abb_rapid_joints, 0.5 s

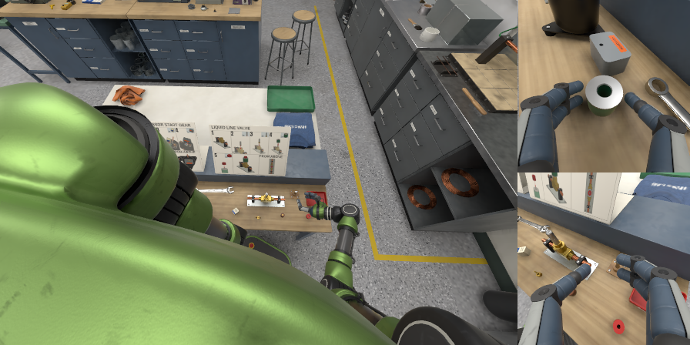R joints 2 -2 78 60 -100 2, 451 -38 946, 39 72 -57, 88 -48 0, 36, tips 0 -27 146, 12 26 147, -12 26 146. L joints 98 -17 62 94 -48 -15, 140 535 806, 3 82 -57, 100 -4 0, 59, tips 0 39 145, 12 -37 146, -12 -38 146. Torso joints 832. Base. Head 29 63. Camera 87 30 1818, 40 22 -89, 48 -88 0
T_ROB_R: MoveAbsJ [1.9,-2.3,77.7,59.6,-99.7,2.4], vmax, fine, tool0;
T_ROB_R: g_MoveTo 36.1;
T_ROB_R: Set_thumb [0.0,-27.1,145.5];
T_ROB_R: Set_index [11.5,26.2,146.8];
T_ROB_R: Set_middle [-11.5,26.1,146.2];
T_ROB_L: MoveAbsJ [98.1,-17.5,61.6,94.4,-48.5,-15.2], vmax, fine, tool0;
T_ROB_L: g_MoveTo 58.8;
T_ROB_L: Set_thumb [0.0,38.7,145.0];
T_ROB_L: Set_index [11.5,-36.7,146.4];
T_ROB_L: Set_middle [-11.5,-37.6,146.4];
Set_torso [832.1];
Set_base [0.0,0.0,0.0];
Set_head [28.5,63.1];

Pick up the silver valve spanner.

T_ROB_R: g_MoveTo 36.4;
T_ROB_R: Set_thumb [0.0,-27.3,145.3];
T_ROB_R: Set_index [11.5,26.0,147.1];
T_ROB_R: Set_middle [-11.5,26.5,146.3];
T_ROB_L: MoveAbsJ [99.0,-23.2,78.1,79.6,-51.5,-1.1], vmax, fine, tool0;
T_ROB_L: g_MoveTo 59.9;
T_ROB_L: Set_thumb [0.0,39.3,145.0];
T_ROB_L: Set_index [11.5,-37.5,146.4];
T_ROB_L: Set_middle [-11.5,-38.3,146.4];
Set_base [0.1,0.0,0.0];
